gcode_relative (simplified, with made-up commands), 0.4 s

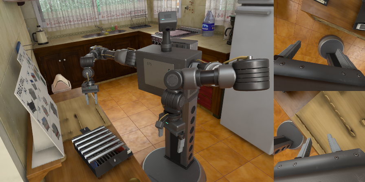R 351 -428 120, 24 24 -94, 71 -70 0, 49. L 421 279 204, 5 -4 -100, -23 -97 3, 110. Base. Camera 954 646 785, -62 -64 -45, -68 73 -8

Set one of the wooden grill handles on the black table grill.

T1 G91 G1 X-60.4 Y-69.9 Z-13.6 A0.1 B0.2 C14.2 S49.0
